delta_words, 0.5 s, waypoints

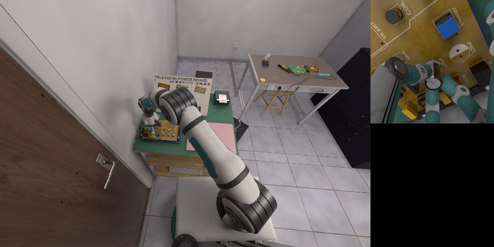R -229 833 558, -3 100 0, -100 -3 4, 15, tips 0 -15 145, 90 -29 145, 10 13 146, -9 13 146, -89 -29 145. Base. Camera 896, 0 82 58, 100 0 0

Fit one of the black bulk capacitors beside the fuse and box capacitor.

R down 10 close 15t500526481i500500500m483478482r517479482l500500500 B500500500
